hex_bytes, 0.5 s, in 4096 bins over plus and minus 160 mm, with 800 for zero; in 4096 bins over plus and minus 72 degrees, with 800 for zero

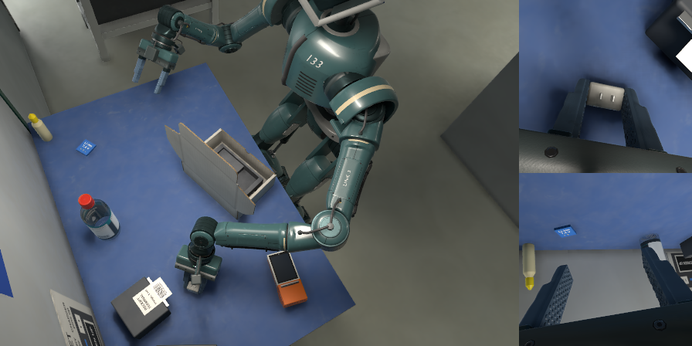R -261 961 788, -36 67 -64, 87 0 -49, 71. L -81 1098 210, -15 88 -44, -95 0 31, 33. Base. Camera 1136, 8 89 46, 100 -9 0

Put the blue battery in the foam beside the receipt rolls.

7F070B93D8008008005BD86A7FF6C87EF7FB817C34800800800
